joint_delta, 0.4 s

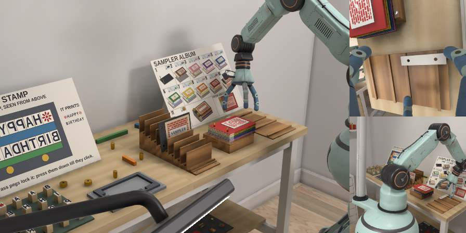R joints 17 43 87 20 64 23, 466 -81 75, -23 36 -90, 56 -71 -43, 130, tips 0 -74 147, 63 36 146, -63 36 147. Torso joints 276. Base. Camera -405 1675 821, 52 -77 -38, -82 -57 1

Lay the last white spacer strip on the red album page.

R457448590375326549501t500501499i500500501m500500500 B500500500
